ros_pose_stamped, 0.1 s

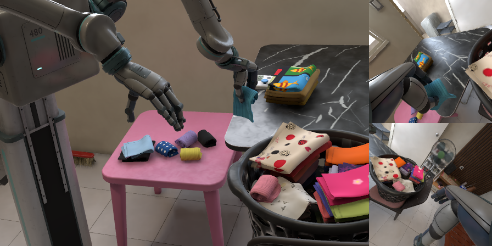R 499 0 980, 0 0 -100, 89 46 0, 93, tips 15 -10 122, 21 103 119, 4 105 123, -13 105 119, -28 101 98. L 381 424 829, -1 1 -100, 8 -100 -1, 17, tips 14 -25 122, 21 -58 122, 4 -57 123, -13 -52 120, -27 -54 107. Camera 1349 -661 1549, -66 58 -48, 69 72 -9
right_pose: {position: {x: 0.4989, y: 0.0002, z: 0.9798}, orientation: {x: 0.518, y: 0.856, z: 0.000, w: 0.001}}
right_gripper: {position: 0.0931}
right_thumb: {thumb_x: 0.0148, thumb_y: -0.0097, thumb_z: 0.1220}
right_index: {index_x: 0.0213, index_y: 0.1034, index_z: 0.1191}
right_middle: {middle_x: 0.0039, middle_y: 0.1051, middle_z: 0.1229}
right_ring: {ring_x: -0.0126, ring_y: 0.1054, ring_z: 0.1195}
right_little: {little_x: -0.0284, little_y: 0.1015, little_z: 0.0984}
left_pose: {position: {x: 0.3806, y: 0.4236, z: 0.8291}, orientation: {x: -0.999, y: -0.041, z: 0.003, w: 0.006}}
left_gripper: {position: 0.0174}
left_thumb: {thumb_x: 0.0136, thumb_y: -0.0254, thumb_z: 0.1223}
left_index: {index_x: 0.0209, index_y: -0.0584, index_z: 0.1217}
left_middle: {middle_x: 0.0038, middle_y: -0.0573, middle_z: 0.1231}
left_ring: {ring_x: -0.0126, ring_y: -0.0519, ring_z: 0.1198}
left_little: {little_x: -0.0272, little_y: -0.0536, little_z: 0.1069}

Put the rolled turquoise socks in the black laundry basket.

right_pose: {position: {x: 0.4992, y: -0.0002, z: 0.9796}, orientation: {x: 0.518, y: 0.856, z: 0.000, w: 0.000}}
left_pose: {position: {x: 0.4249, y: 0.3925, z: 0.8376}, orientation: {x: -1.000, y: -0.030, z: 0.000, w: 0.002}}
left_gripper: {position: 0.0028}
left_thumb: {thumb_x: 0.0150, thumb_y: -0.0291, thumb_z: 0.1216}
left_index: {index_x: 0.0214, index_y: -0.0572, index_z: 0.1213}
left_middle: {middle_x: 0.0038, middle_y: -0.0570, middle_z: 0.1227}
left_ring: {ring_x: -0.0123, ring_y: -0.0518, ring_z: 0.1192}
left_little: {little_x: -0.0273, little_y: -0.0540, little_z: 0.1072}
